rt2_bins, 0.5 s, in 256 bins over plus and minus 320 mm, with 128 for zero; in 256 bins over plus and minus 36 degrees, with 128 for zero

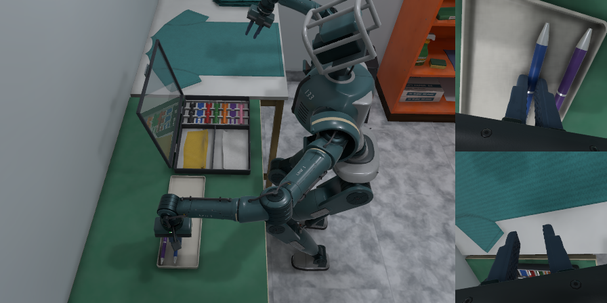R 361 -451 208, 39 -1 -92, -92 -1 -39, 30. L 508 511 18, 1 0 -100, 99 14 1, 10. Base. Camera 262 1089 1148, 9 -66 -75, -99 -13 0

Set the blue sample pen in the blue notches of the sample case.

0 128 128 128 128 128 128 186 128 114 147 129 122 127 254 128 128 128
